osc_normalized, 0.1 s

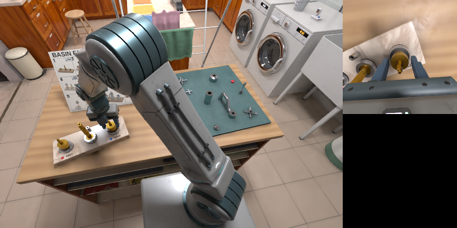R 424 331 78, 0 0 -100, -5 -100 0, 49. Base. Camera -4 137 682, 58 -11 -80, -19 -98 0

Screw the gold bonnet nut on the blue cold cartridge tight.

[0.000, 0.000, 0.000, 0.001, 0.000, 0.323, 0.12, 0.000, 0.000, 0.000]
